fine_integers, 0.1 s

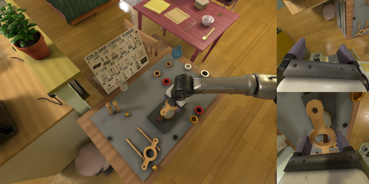R 429 -252 197, 0 0 -100, -87 -49 0, 73. L 331 498 570, 0 0 -100, 0 -100 0, 94. Base. Head -15 63. Camera 221 -16 838, 43 -11 -89, -25 -97 0
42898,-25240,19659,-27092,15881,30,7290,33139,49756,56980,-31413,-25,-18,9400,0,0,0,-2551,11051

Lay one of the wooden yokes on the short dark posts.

42898,-25240,19109,-27161,15762,30,6024,33141,49756,56982,-31419,-27,-21,9400,-3,7,2,-2522,11045
